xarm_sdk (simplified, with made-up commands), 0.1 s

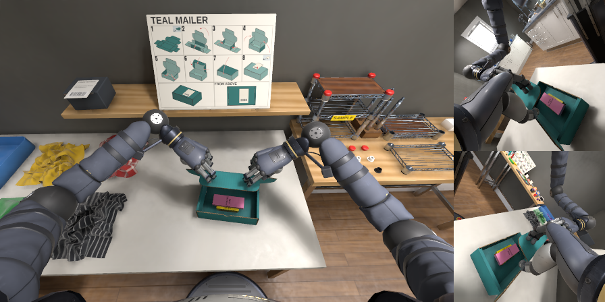R 434 -99 217, 5 31 -95, -42 87 26, 49, tips 15 16 124, 24 81 125, 6 79 125, -10 40 66, -21 39 59. L 455 79 217, -2 -31 -95, 60 75 -26, 45, tips 15 -19 124, 24 -80 125, 6 -78 125, -9 -40 65, -21 -39 59. Base. Head 0 50. Camera 127 0 736, 64 0 -77, 0 -100 0
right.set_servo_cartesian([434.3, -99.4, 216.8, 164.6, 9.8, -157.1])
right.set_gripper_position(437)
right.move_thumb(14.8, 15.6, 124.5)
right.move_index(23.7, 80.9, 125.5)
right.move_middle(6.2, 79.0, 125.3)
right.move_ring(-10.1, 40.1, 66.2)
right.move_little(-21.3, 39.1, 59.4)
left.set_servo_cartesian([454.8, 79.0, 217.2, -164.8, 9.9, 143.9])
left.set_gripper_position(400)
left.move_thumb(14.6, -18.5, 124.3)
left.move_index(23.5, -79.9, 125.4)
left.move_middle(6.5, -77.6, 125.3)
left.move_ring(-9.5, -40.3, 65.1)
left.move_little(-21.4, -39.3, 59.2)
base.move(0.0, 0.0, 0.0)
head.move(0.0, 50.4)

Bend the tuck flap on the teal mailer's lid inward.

right.set_servo_cartesian([431.3, -118.5, 234.6, 166.5, 12.8, -155.2])
right.set_gripper_position(266)
right.move_thumb(15.8, 31.6, 121.5)
right.move_index(22.7, 73.9, 124.5)
right.move_middle(6.2, 73.0, 123.4)
right.move_ring(-10.1, 40.0, 63.2)
right.move_little(-21.2, 39.1, 57.0)
left.set_servo_cartesian([456.8, 97.8, 235.1, -166.6, 12.9, 142.1])
left.set_gripper_position(252)
left.move_thumb(15.6, -28.6, 123.3)
left.move_index(22.8, -73.9, 124.4)
left.move_middle(6.5, -72.6, 124.3)
left.move_ring(-9.5, -40.3, 62.2)
left.move_little(-20.4, -39.3, 56.8)
head.move(-0.1, 50.3)
